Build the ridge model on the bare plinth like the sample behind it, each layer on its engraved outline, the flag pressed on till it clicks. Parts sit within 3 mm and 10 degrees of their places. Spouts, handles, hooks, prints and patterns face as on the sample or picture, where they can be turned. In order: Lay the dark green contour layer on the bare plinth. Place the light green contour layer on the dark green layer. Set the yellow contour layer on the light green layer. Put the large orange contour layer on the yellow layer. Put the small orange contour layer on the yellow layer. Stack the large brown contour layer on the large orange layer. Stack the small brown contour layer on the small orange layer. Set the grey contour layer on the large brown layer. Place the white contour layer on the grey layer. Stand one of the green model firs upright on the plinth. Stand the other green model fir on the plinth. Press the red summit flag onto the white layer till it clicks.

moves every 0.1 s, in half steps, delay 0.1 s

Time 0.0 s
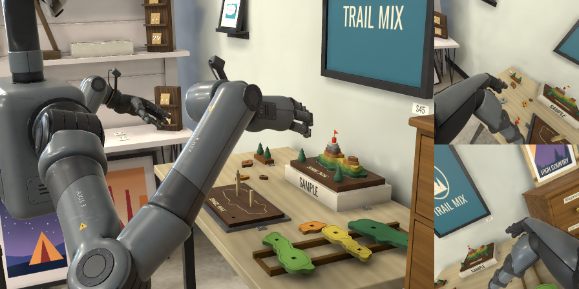C516 R530562505512547587599495489096t517487622i529606624m506607625r482607621e463593402 L448592644575554462465483408096t517513622i529394624m506393625r482393621e371626582

hold
R500496500 L500496500
R500484500e500484500 L500484500e500484500
R500470500e498468500 L500468500e500468498
R498456500e500456500 L500456500e500456500
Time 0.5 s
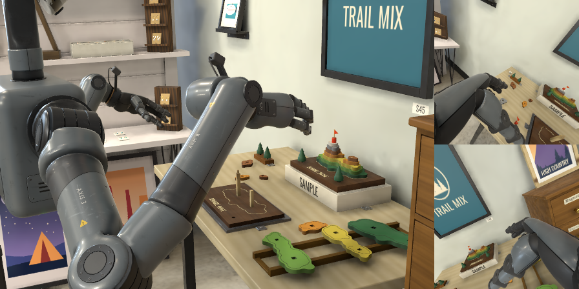C516 R530559505512547587599495489096t517487622i529606624m506607625r482607621e464592402 L448589644575554462465483408096t517513622i529394624m506393625r482393621e371625583

R498448500e506452500 L498448500e502454506
R500448500e506452500 L500448500e502454506
R502454500e502456500 L500454500e500456504
R500458500e500458500 L500458500e500458500
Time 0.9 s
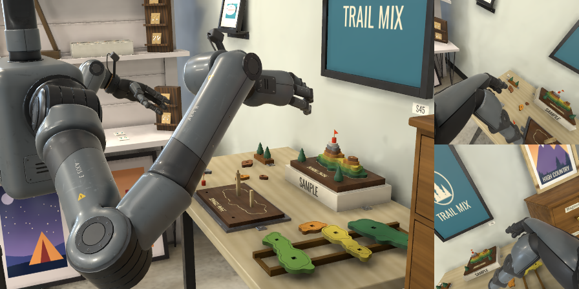C516 R530549505512547587599495489096t517487622i529606624m506607625r482607621e464581402 L448579644575554462465483408096t517513622i529394624m506393625r482393621e372615583

R500458500e500458500 L500458500e500458500
R500458500e500460500 L500460500e500458498
R500458500e498460500 L500460500e498458498
R500460500e498458500 L500460500e498458498
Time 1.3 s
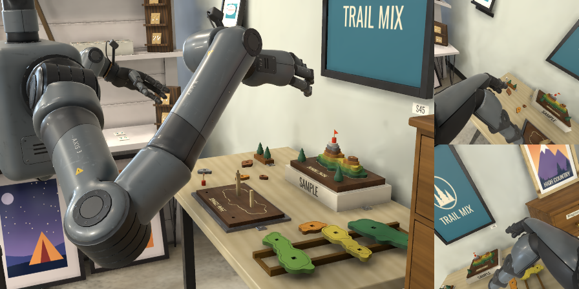C516 R530539505512547587599495489096t517487622i529606624m506607625r482607621e465572402 L448570644575554462465483408096t517513622i529394624m506393625r482393621e372606584

R500466500e494462498 L500464500e498460494
R500478500e492472500 L498478500e498470490
hold
hold
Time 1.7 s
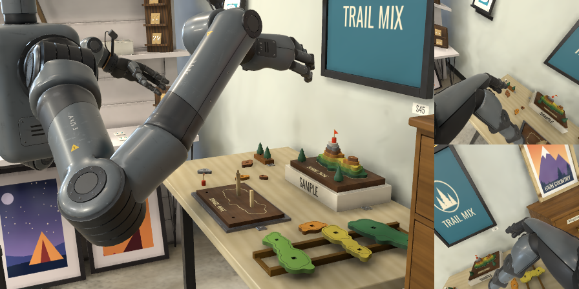C516 R530533505512547587599495489096t517487622i529606624m506607625r482607621e463564402 L448564644575554462465483408096t517513622i529394624m506393625r482393621e371598582

L502498500
R500498500
hold
B500500503
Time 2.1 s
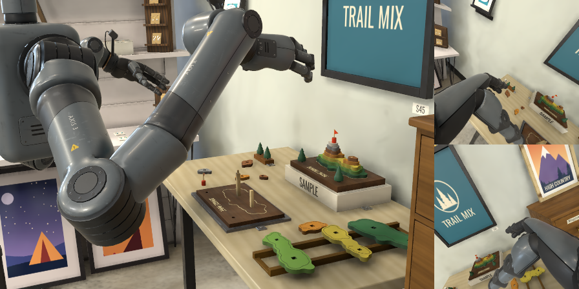C516 R530533505512547587599495489096t517487622i529606624m506607625r482607621e463564402 L448564644575554462465483408096t517513622i529394624m506393625r482393621e371598582

B500500513
L500500500 B500500529
R500500504 L498500502 B500500547
L496502504 B500500560
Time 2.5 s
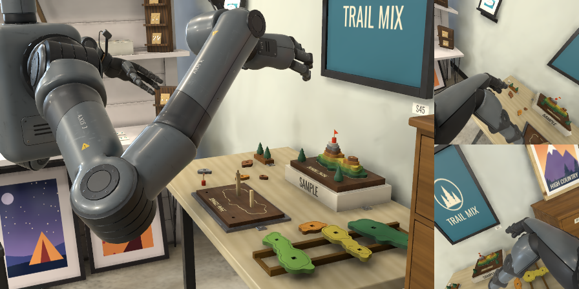C516 R529533511508547588600495494096t517487622i529606623m506607625r482607621e467564404 L440563646577554466470483406096t517513622i529394624m506393625r482393621e369598581

L494502504 B500500567
R496498502 B500500569
R498498500 B500500567
B500500560
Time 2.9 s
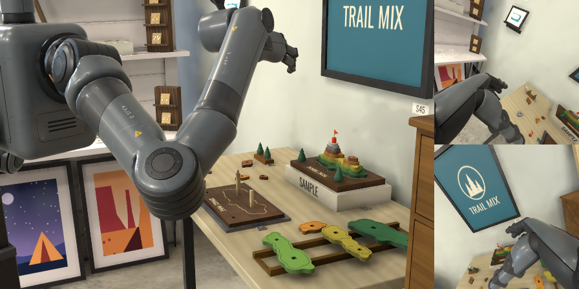C516 R524533539490547588599495514096t517487622i529606623m506607625r482607621e483564420 L409564653582554482489483402096t517513622i529394624m506393625r482393621e353598575

B500500549
B500500535
R502500498 L504498498 B500500518
R502500496 L504498498 B503500504
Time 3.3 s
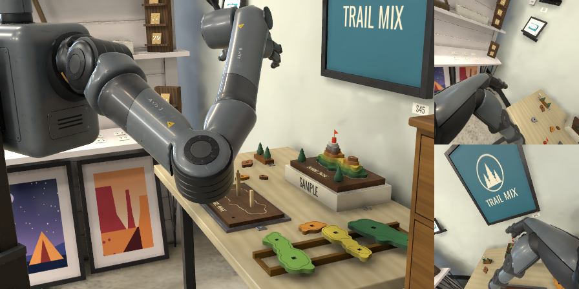C516 R517533556479547586596495527096t517487622i529606623m506607625r482607621e495564435 L388564654584554493502483401096t517513622i529394624m506393625r482393621e342598568

L504498498 B512500498
B524500498
L506504508 B536500499
B546500500
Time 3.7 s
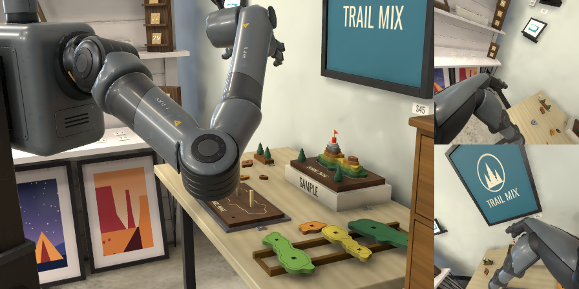C516 R521533560479547586596494527096t517487622i529606623m506607625r482607621e498564440 L392563658584554493502484401096t517513622i529394624m506393625r482393621e344598572

B555500501
B561500501
R502500500 B564500501
B565500501
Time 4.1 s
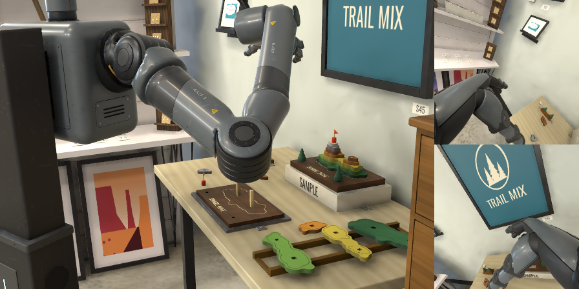C516 R536533581479547586596495527096t517487622i529606623m506607625r482607621e511564458 L407564679584554493502483401096t517513622i529394624m506393625r482393621e358598590

B564500501
B561500501
B555500501
B547500501
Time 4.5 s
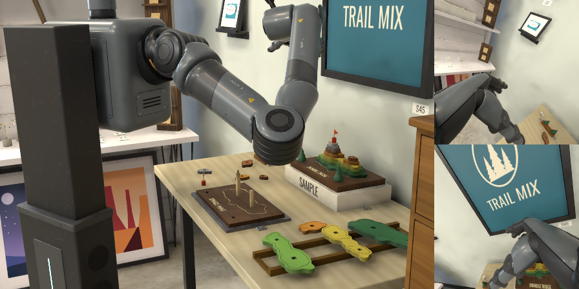C516 R552534604478547585596495527096t517487622i529606623m506607625r482607621e527564480 L423564701584554493503483401096t517513622i529394623m506393625r482393621e374598612

B536500500
B526500500
B514500500
B504500497
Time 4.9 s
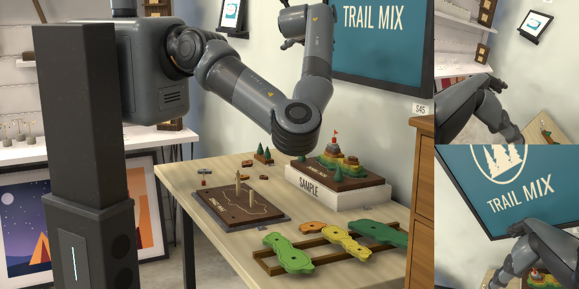C516 R561534616478547585596495528096t517487622i529606623m506607625r482607621e537564494 L432564713584554493503483402096t517513622i529394623m506393625r482393621e384598626

B499500490
B499500478
R500500496 L502498498 B500500465
B500500454
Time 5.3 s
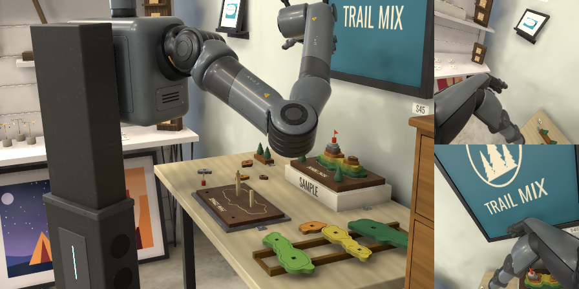C516 R562533610482547586597494524096t517487622i529606623m506607625r482607621e536564492 L437563712584554490499483401096t517513622i529394623m506393625r482393621e386598628

R506502500 B500500446
L504500498 B500500439
B500500432
B500500426
